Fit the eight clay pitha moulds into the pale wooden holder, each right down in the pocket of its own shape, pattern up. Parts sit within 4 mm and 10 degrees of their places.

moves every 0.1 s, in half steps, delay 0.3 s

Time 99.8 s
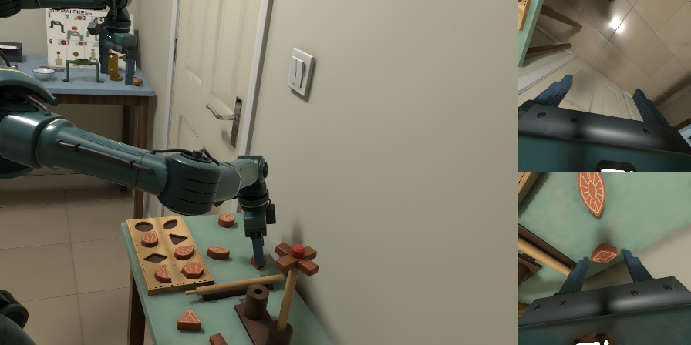C524 R524657486525597500501499600067e485583418 L412595584500600500426500567110e338550580

hold
hold
hold
R500490500
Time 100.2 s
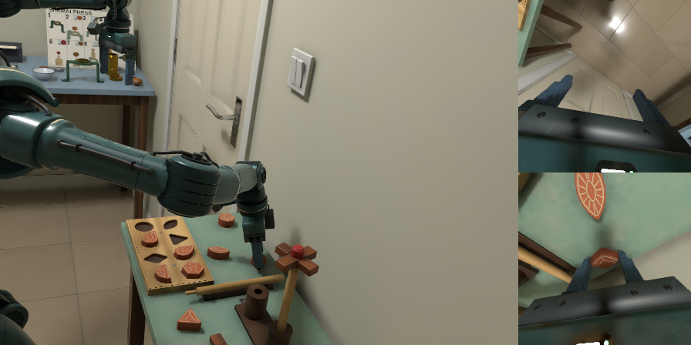C524 R524660486525597501501499600049e485584419 L412595584500600500426500567110e338550580

R498476499500502500500
R488460498501508503500
R468452495501518503500
R436458489501536503500
R405472480501554504500
R384486475500566506500
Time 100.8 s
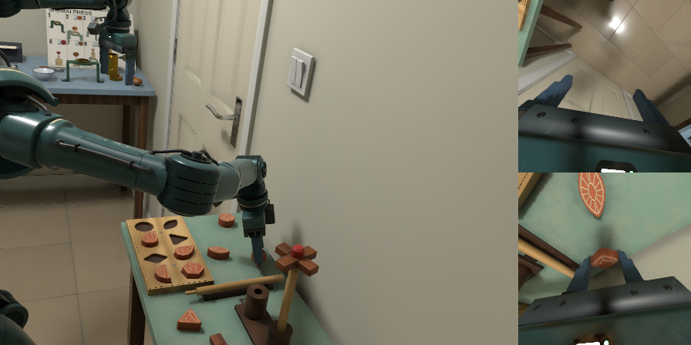C524 R523655485524597500504499600049e484583417 L412595584500600500426500567110e338550580

R372494473500574506500
R367500473499576504500e499502502
R370504472496576501500e502502511
R380510473494570498500e504508518
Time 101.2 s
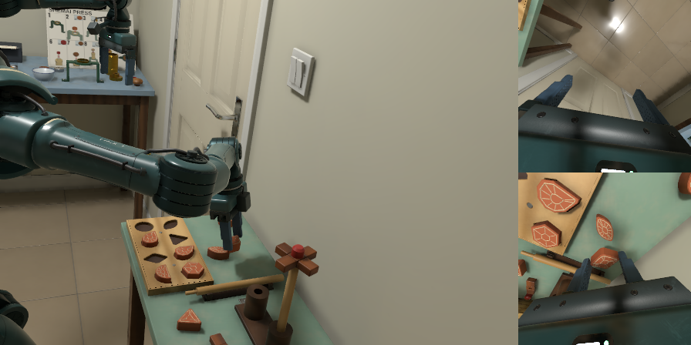C524 R504648481521598493540498592049e483581412 L412594584500600500425500567110e338550580

R396516477494560498500
R427518483496540499500
R460514493498522499500
R484510499499510502500
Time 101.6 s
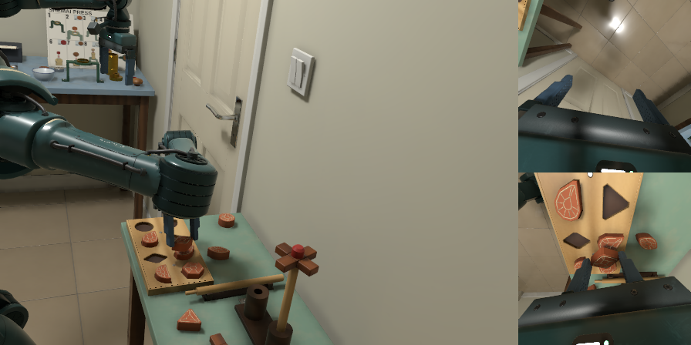C524 R477649476514597482582499557049e484582413 L412595584500600500425500567110e338550580

hold
R500502500
hold
hold
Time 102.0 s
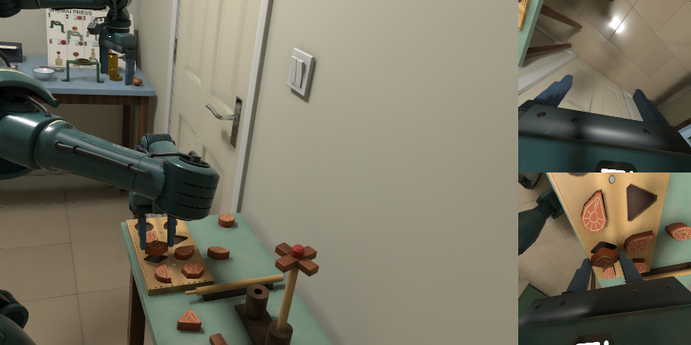C524 R466652474510597478592499539049e484584416 L412594584500600500426500567110e338550580

R500506500501500498500
R500512500
R500516500
R500518500
R500518500
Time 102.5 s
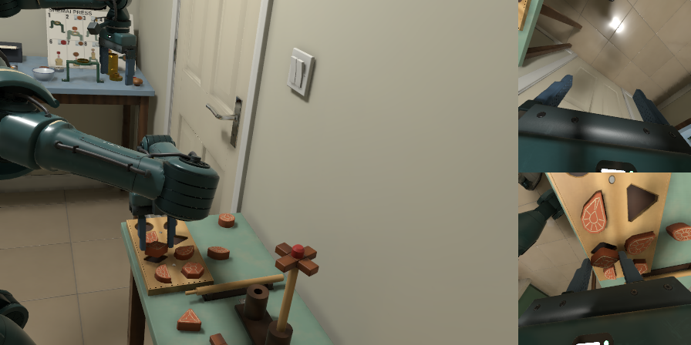C524 R466653474510597478592499539049e484584416 L412594584500600500426500567110e338550580

R500516500
R500512500
R500508500
hold
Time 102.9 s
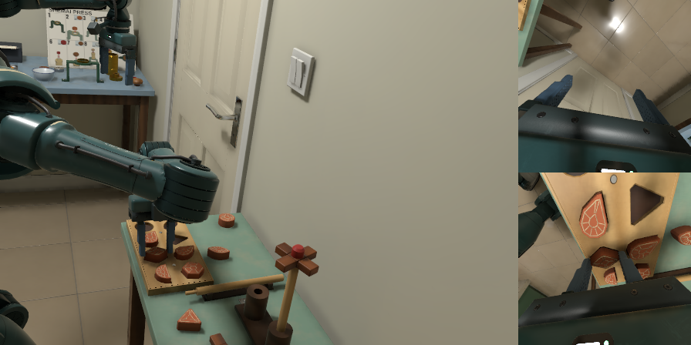C524 R466657474510597478592499539049e484586416 L412595584500600500426500567110e338550580

hold
R500504500500502500510
R500504500500500500508
hold
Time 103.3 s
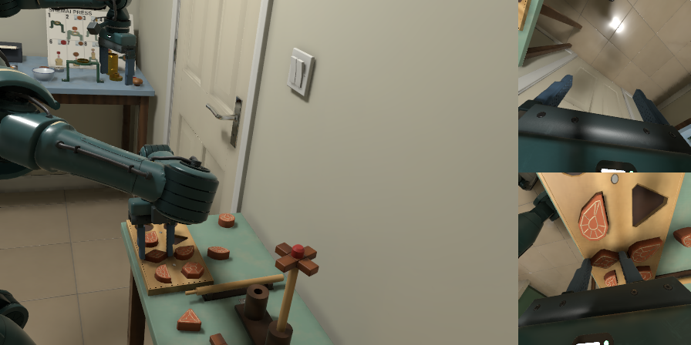C524 R466658473510597478592499539049e484586417 L412594584500600500426500567110e338550580

hold
R499498502
R500488500
R503478499
R505468491502500501500
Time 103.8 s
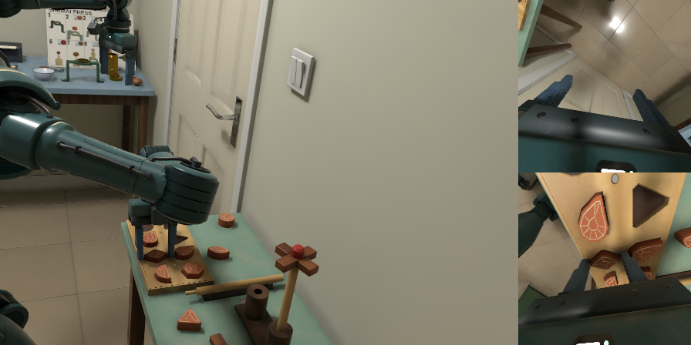C524 R466659473510597478592499539057e484587417 L412595584500600500425500567110e338550580

R512462479504498501500
R525466452507494505500
R538476426508490507497
R547488408512488508500
